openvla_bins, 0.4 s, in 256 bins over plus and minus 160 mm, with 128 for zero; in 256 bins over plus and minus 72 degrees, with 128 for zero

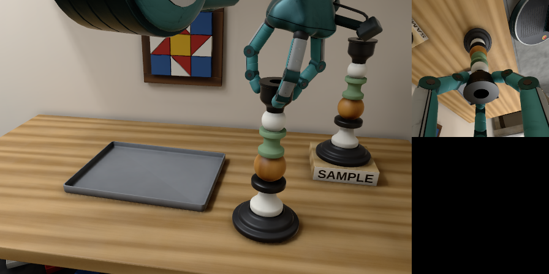R 107 -68 550, -20 86 46, -89 4 -46, 42, tips 0 -29 151, 26 15 151, -26 15 151. Base. Camera 1249, 1 -91 -40

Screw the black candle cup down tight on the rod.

128 130 129 128 147 137 48 128 128 128 128 128 128 128 128 128 128 128 128
